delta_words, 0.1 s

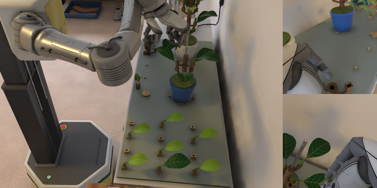R 131 638 965, 0 100 5, 96 1 -29, 0, tips 17 39 134, 17 61 136, 7 48 68, -11 46 60. L 32 926 1390, -30 89 -35, -75 0 66, 23, tips 14 -23 134, 17 -78 136, 7 -47 80, -11 -43 71. Base. Camera 998, -1 68 73, 100 1 0

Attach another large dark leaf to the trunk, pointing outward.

R right 14 down 36 away 37 tipnear 3 cw 23 tipleft 1 open 1t501510497i501491497m500500500r500500500 L right 0 close 1t500500500i500500500m500500500r500500500 B500500500
